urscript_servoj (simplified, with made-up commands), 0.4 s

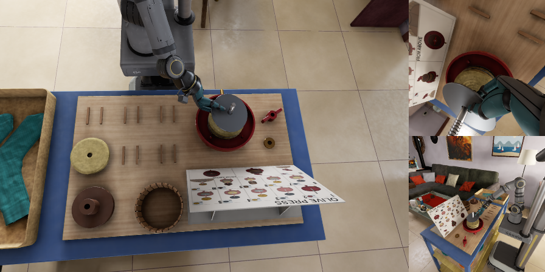R joints 22 3 42 132 71 32 72, 411 254 982, 37 92 -12, -3 -12 -99, 0, tips 13 35 104, 18 45 105, 3 44 104. Torso joints 521. Base. Camera 725 112 1692, -30 11 -95, 8 99 9
servoj([0.3803, 0.0512, 0.7285, 2.3050, 1.2477, 0.5672, 1.2600])
rq_move(255)
set_thumb([0.013, 0.035, 0.104])
set_index([0.018, 0.045, 0.105])
set_middle([0.003, 0.044, 0.104])
set_torso([0.521])
set_base([0.000, 0.000, 0.0000])

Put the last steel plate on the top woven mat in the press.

servoj([0.3115, 0.1182, 0.7179, 2.2440, 0.9165, 0.4935, 1.5774])
set_thumb([0.012, 0.034, 0.104])
set_middle([0.003, 0.044, 0.105])
set_base([0.000, 0.000, 0.0001])
